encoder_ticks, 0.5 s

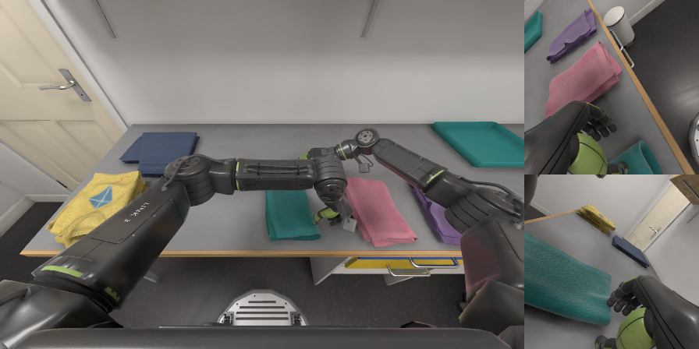R joints 65 45 -72 71 125 -62 -73, 535 -174 854, 0 28 -96, 14 95 27, 44, tips 15 17 124, 21 76 125, 4 76 125, -12 77 121, -28 79 109. L joints 74 -9 -88 85 67 -72 11, 347 -194 855, 0 27 -96, -15 95 26, 44, tips 15 -17 124, 21 -76 126, 4 -77 126, -12 -77 121, -28 -79 109. Torso joints 388. Base. Head 0 49. Camera 102 -3 1354, 66 0 -75, 0 -100 0
2789,2558,1224,2856,3465,1343,1220,44,15,17,124,21,76,125,4,76,125,-12,77,121,-28,79,109,2893,1949,1048,3014,2816,1228,2177,44,15,-17,124,21,-76,126,4,-77,126,-12,-77,121,-28,-79,109,388,0,0,2048,2048,2602

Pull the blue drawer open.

2877,2581,1178,2908,3426,1323,1310,44,15,17,124,21,77,125,4,76,125,-12,77,121,-27,78,109,2946,1973,1064,3056,2858,1272,2201,44,15,-17,124,21,-76,126,4,-77,125,-12,-77,121,-28,-79,109,388,0,0,2048,2048,2602
